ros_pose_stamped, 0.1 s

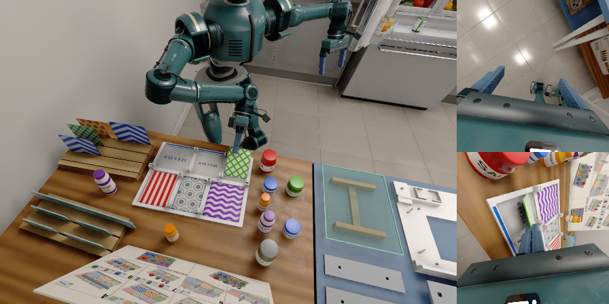R 456 -263 74, 51 -54 -67, 51 -44 74, 1. L 356 292 185, 30 0 -95, 1 -100 0, 110. Base. Camera 866 -576 710, -51 35 -78, 53 85 3
right_pose: {position: {x: 0.4562, y: -0.2628, z: 0.0740}, orientation: {x: 0.837, y: 0.366, z: 0.141, w: 0.381}}
right_gripper: {position: 0.0009}
left_pose: {position: {x: 0.3560, y: 0.2918, z: 0.1848}, orientation: {x: 0.989, y: 0.003, z: 0.150, w: 0.000}}
left_gripper: {position: 0.1100}
base: {forward: 0.0000, left: 0.0000, turn_left: 0.000}

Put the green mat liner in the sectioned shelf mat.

right_pose: {position: {x: 0.4579, y: -0.2693, z: 0.0711}, orientation: {x: 0.840, y: 0.363, z: 0.159, w: 0.370}}
right_gripper: {position: 0.0000}
left_pose: {position: {x: 0.3564, y: 0.2917, z: 0.1845}, orientation: {x: 0.989, y: 0.003, z: 0.150, w: 0.000}}
base: {forward: 0.0001, left: 0.0000, turn_left: 0.000}
